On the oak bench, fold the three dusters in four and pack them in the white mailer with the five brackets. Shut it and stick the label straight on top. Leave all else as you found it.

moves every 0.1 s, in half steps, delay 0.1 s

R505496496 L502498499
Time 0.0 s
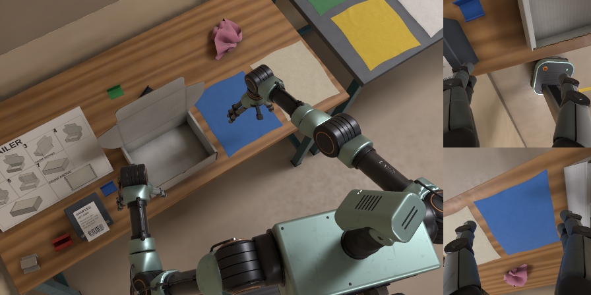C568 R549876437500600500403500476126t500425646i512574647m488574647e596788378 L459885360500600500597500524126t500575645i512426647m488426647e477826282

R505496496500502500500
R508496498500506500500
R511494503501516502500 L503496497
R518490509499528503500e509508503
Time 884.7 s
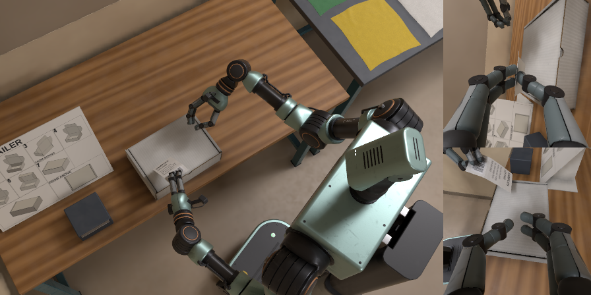C568 R501871423441561447431496572010t500486646i512513646m488513646e598838405 L487870377486532594525593472000t500505645i512493646m488492646e558847272

R488518502498508501500 L502510544500506500500
R489518504498508501500 L501512542500506500500
R489518504497506503500 L499512540500506500500
R489518504496506501500 L497512543500506500500
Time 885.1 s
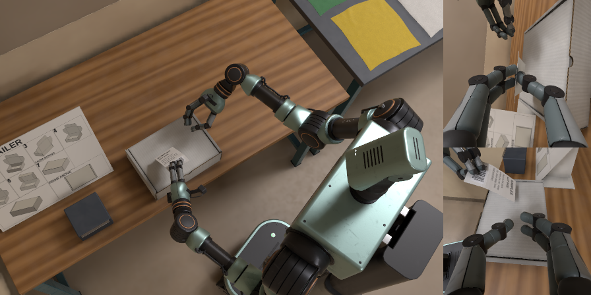C568 R498875424437559449436497576010t500486646i512513646m488513646e597837405 L488873388490532594524593471000t500505645i512493646m488492646e555848285

R489518504496508501500 L498514545500506500500
R489518504496508501500 L499514540500504500500
R492516501496506501500 L497514537500504500500
R492512501498506501500 L497512530500504500500
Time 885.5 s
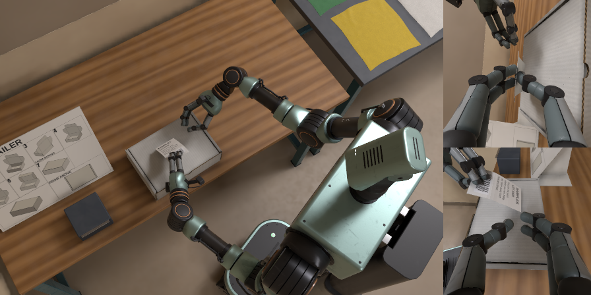C568 R495880425434557450439499580010t500486646i512513646m488513646e595836405 L487877397494532595523593470000t500505645i512493646m488492646e552847293

R494508500 L499508521
R496504499500502500500 L499504511498502501500
hold
hold
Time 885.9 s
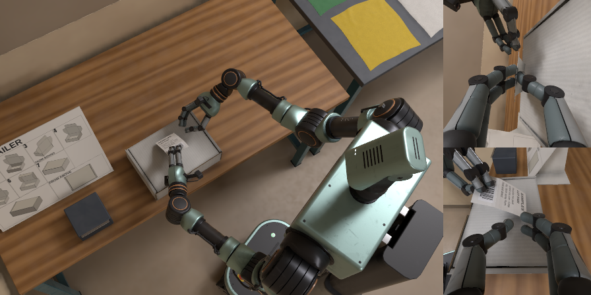C568 R493882426433556451441500581010t500486646i512513646m488513646e594836405 L486878401496532595522593470000t500505645i512493646m488492646e550847296

hold
hold
L502500499502500499500
L500504500
L500506500501498497500
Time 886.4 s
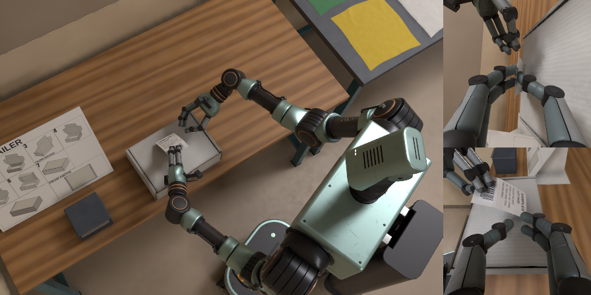C568 R493882426433556451441500581010t500486646i512513646m488513646e594836405 L486879401496532595522593470000t500505645i512493646m488492646e550847296

L501508497503498497500
L503510497503498497500
L501510497501500496500
L503508497496500495500
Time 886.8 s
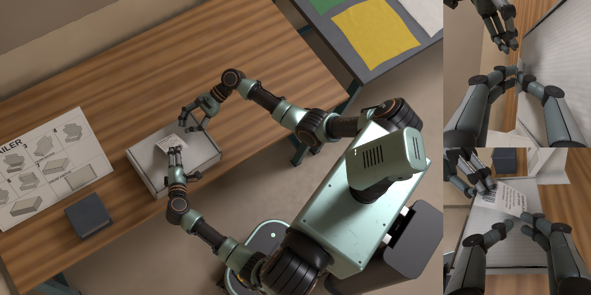C568 R493882426433556451441500581010t500486646i512513646m488513646e594836405 L486881401495531595524593471000t500505645i512493646m488492646e550847296

R502498499 L503508497494500496500
L505508496494500496500
L503508497494500496500
L503508495492500496500
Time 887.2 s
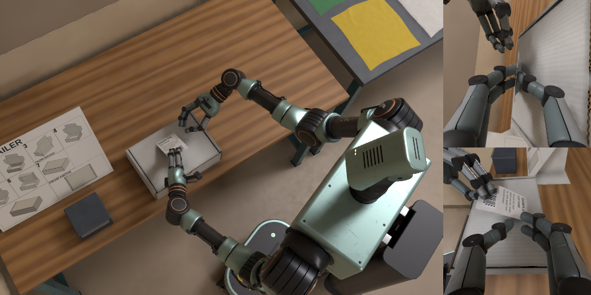C568 R493882426433556451441500581010t500486646i512513646m488513646e594836405 L487883401497534594528591468000t500505645i512493646m488492646e549847297

L504508494492500494500
L504506494492500494500
L503508497492500494500
L503508497492500494500
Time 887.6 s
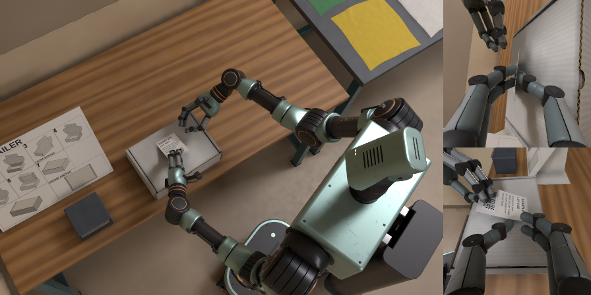C568 R493882426433556451441500581010t500486646i512513646m488513646e594836405 L487885400498539592531588463000t500505645i512493646m488492646e549847297

L503506497492500494500
L503504497494502496500
hold
L501500497
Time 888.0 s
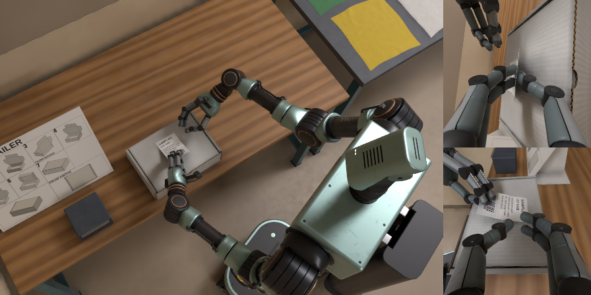C568 R493882426433556451441500581010t500486646i512513646m488513646e594836405 L488887400500544590534584459000t500505645i512493646m488492646e549847298

hold
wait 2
R499498496
R496498493499502503500
R488500489
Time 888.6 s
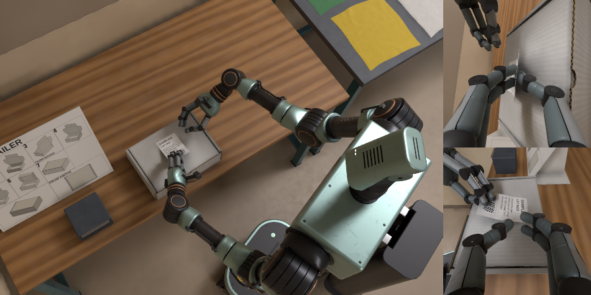C568 R493882426433556451441500581010t500486646i512513646m488513646e594836405 L488887400501544590534584458000t500505645i512493646m488492646e548847298

R482502485 L502498499500498500500
R477504480
R476508478499500503500
R476510478
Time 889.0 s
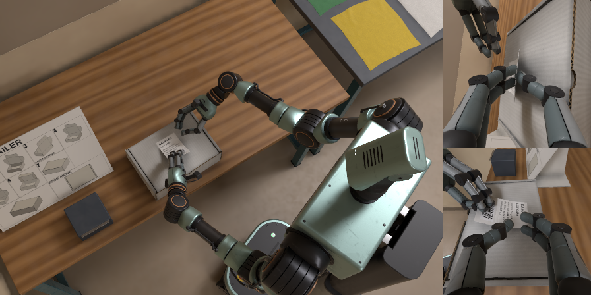C568 R489882423432555452442500581010t500486646i512513646m488513646e592835404 L488887400500544590535584459000t500505645i512493646m488492646e549847298

R475508481
R475510481 L504498499
R477512480500502500500 L504498499500498500500
R479512482
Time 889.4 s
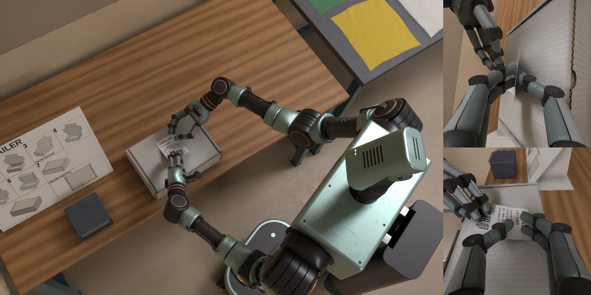C568 R484885419432554451442500581010t500486646i512513646m488513646e587833403 L488887400500544590535584459000t500505645i512493646m488492646e549847298

R484512484
R491508490
R494504494
Li500509496m500510496
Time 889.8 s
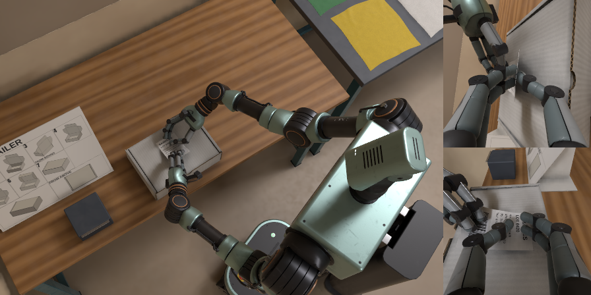C568 R480888416431554452442500582010t500486646i512513646m488513646e583830403 L488887400499544590535584459000t500505645i512493646m488492646e549847298

R501498497
hold
hold
hold
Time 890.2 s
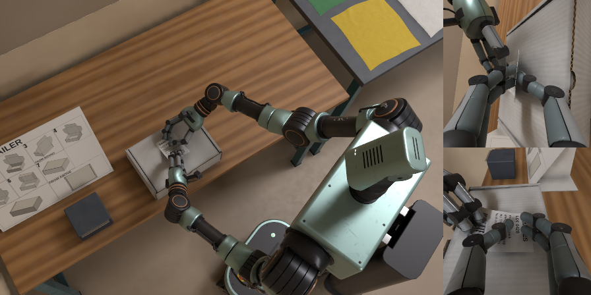C568 R479888416431554452442500582010t500486646i512513646m488513646e583830403 L488887400499544590535584459000t500505645i512493646m488492646e549847298

R502502499500498500500
R502504499
R502504499
R503506497
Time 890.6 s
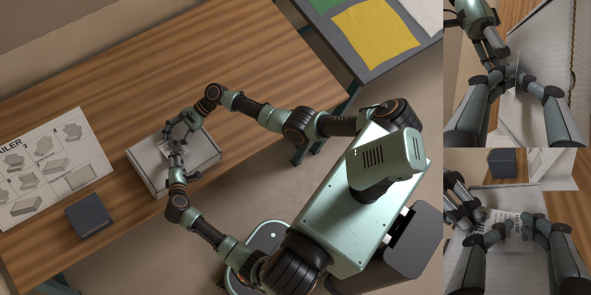C568 R479889416432554451442500581010t500486646i512513646m488513646e582829404 L488887400499544590535584459000t500505645i512493646m488492646e549847298

R502504499
R502502499
R502502499
hold
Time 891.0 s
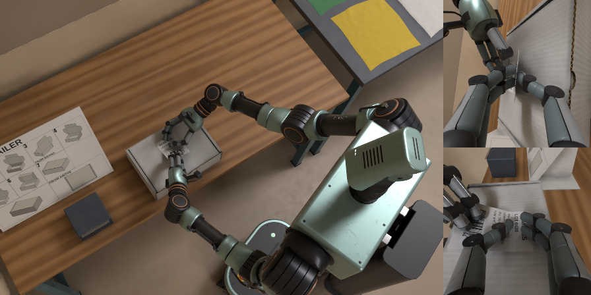C568 R479890416432554451442500581010t500486646i512513646m488513646e581828404 L488887400499544590535584459000t500505645i512493646m488492646e549847298

R503502497
hold
R503504497m500501501
R504504499
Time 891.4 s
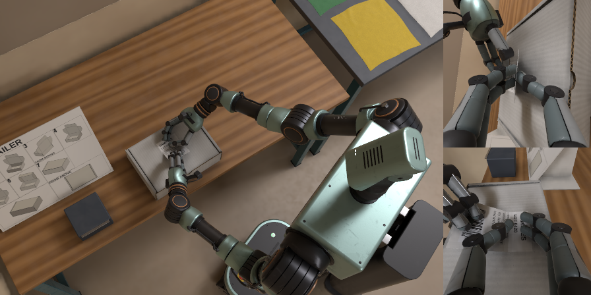C568 R479891416431554451442500581010t500486646i512513646m488512646e581828405 L488887400499544590535584459000t500505645i512493646m488493646e549847298

R502498499
R503498497
R503498497m500503502
hold
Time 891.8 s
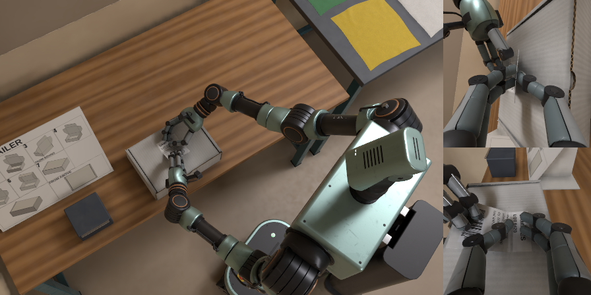C568 R479891416432554451442500581010t500486646i512513646m488512646e581828405 L488887400499544590535584459000t500505645i512493646m488493646e549847298

hold
Rm500503501
Lt500489495i500508497m500508497
Lt500495498i500503499m500503499
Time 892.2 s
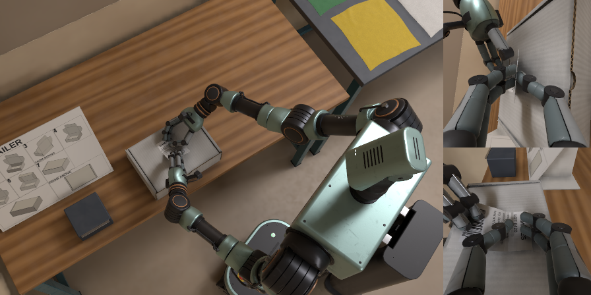C568 R479891416432554451442500581010t500486646i512513646m488512647e581828405 L488887400499544590535584459000t500505645i512493646m488493646e549847298

Rm500504501 L502496499t500501500i500499500m500499500
L502494499t500502500i500498500m500498500
L502494499t500503500i500497500m500497500
L501494497t500504500i500496500m500496500
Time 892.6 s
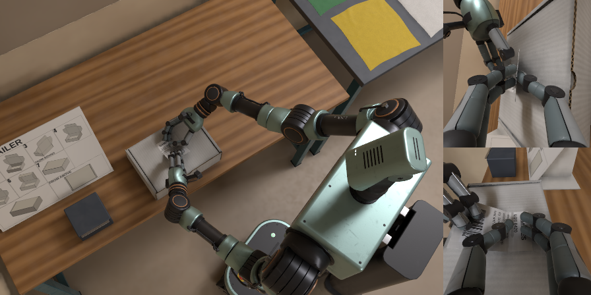C568 R479891416432554451442500581010t500486646i512513646m488512646e581828405 L488887400499544590535584459000t500507646i512492647m488491646e549847298

L503494497t500510499i500493500m500493500
L504494494t500510499m500495500
Rm500504501 L508494491t500508499
Rm500504501 L508496485t500504499
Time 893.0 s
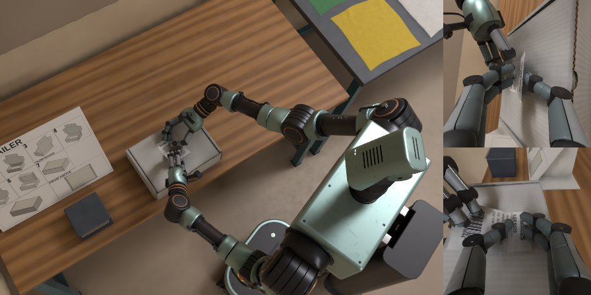C568 R479891416432554451442500581010t500486646i512513646m488513647e581828405 L488886400499544590535584459014t500517646i512486647m488486646e550847297

L508498480m500499500
L508498479
Rm500502501 L507498477t500498499
L508498474
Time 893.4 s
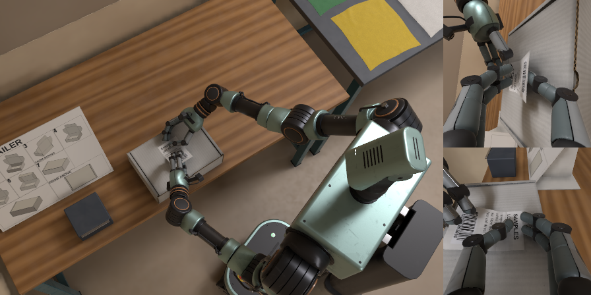C568 R479891416432554451442500581011t500486646i512513646m488514647e581828404 L489886397499544590535584459020t500522645i512484647m488484646e551847295

L508498474t500497500
L506494475t500497500
Rm500501500 L506494473
L505492471t500498500
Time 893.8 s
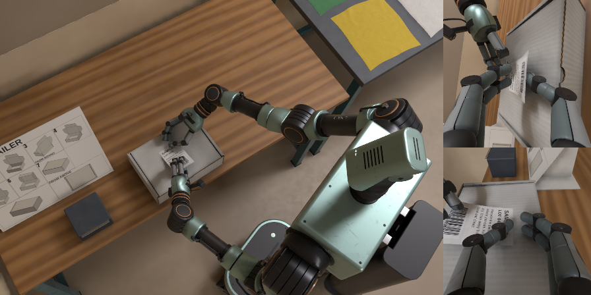C568 R479891416432554451442500581011t500486646i512513646m488514647e581828405 L491886391499544590535584459017t500518645i512484647m488484646e553848290

L506492468t500499501
L505488469t500499501
Rm500501501 L505488469
L503488478
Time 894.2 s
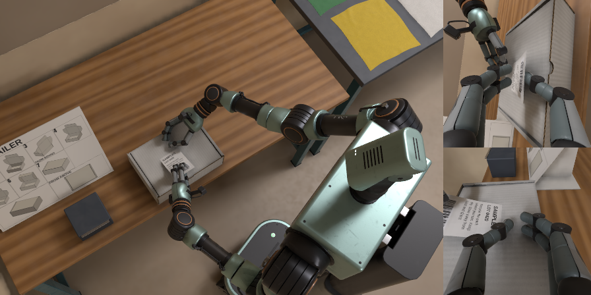C568 R479891416432554451442500581011t500486646i512513646m488514646e581828405 L491884385499544590535584459016t500517645i512484647m488484646e554848284

L503492484
Rm500500501 L501494491
hold
hold
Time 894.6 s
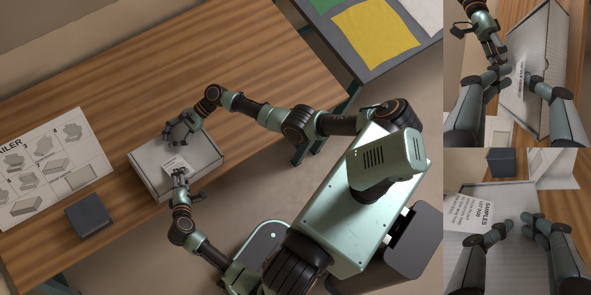C568 R479891416432554451442500581011t500486646i512513646m488514647e581828405 L492883381499544590535584459015t500516646i512484647m488484646e555848280

Lt500501500
Rm500501500
R504498499t500494500i500507500m500508500 Lt500499500i500505500m500504500
R505494503t500485500i500515500m500518499 L502498499501500502500t500499500
